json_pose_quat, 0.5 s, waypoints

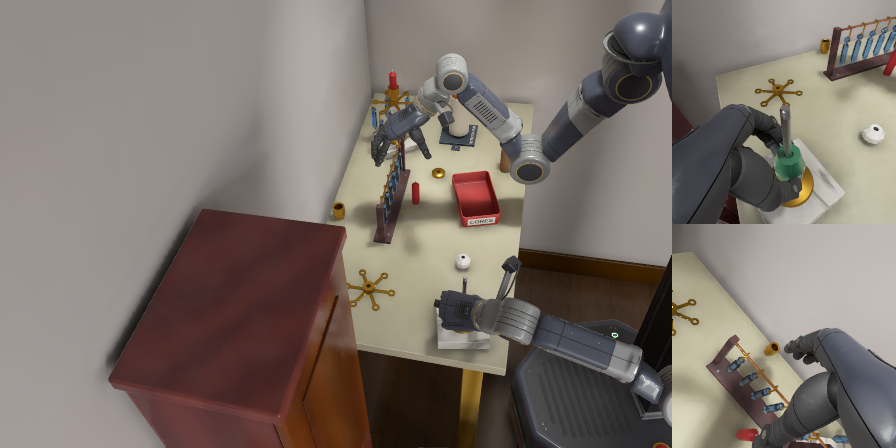R 540 -274 206, 0 0 -100, 100 0 0, 96, tips 15 -12 123, 21 106 124, 4 106 125, -13 107 122, -28 104 102. L 459 78 88, -20 -50 -84, -92 38 -1, 31, tips 14 -23 124, 23 -69 125, 6 -69 125, -10 -43 55, -22 -41 51. Base. Camera 645 855 1215, 5 -68 -73, -99 5 -11
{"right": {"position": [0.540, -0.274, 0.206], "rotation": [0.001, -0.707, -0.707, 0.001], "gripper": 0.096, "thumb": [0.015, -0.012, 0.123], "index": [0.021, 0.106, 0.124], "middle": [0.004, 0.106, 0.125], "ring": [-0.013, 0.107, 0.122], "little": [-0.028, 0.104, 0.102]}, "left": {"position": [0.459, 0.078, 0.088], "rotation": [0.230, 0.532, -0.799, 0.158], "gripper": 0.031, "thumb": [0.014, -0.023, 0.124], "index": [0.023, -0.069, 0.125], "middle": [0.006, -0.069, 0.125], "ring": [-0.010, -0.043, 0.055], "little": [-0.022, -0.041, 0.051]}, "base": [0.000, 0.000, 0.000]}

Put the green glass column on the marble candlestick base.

{"right": {"rotation": [0.001, -0.707, -0.707, 0.000], "index": [0.023, 0.106, 0.124], "middle": [0.005, 0.106, 0.125], "ring": [-0.013, 0.069, 0.118], "little": [-0.026, 0.084, 0.109]}, "left": {"position": [0.459, 0.078, 0.085], "rotation": [0.229, 0.532, -0.799, 0.157], "gripper": 0.016, "thumb": [0.016, -0.037, 0.121], "index": [0.023, -0.062, 0.124], "middle": [0.006, -0.062, 0.123], "ring": [-0.011, -0.044, 0.055], "little": [-0.021, -0.041, 0.051]}}
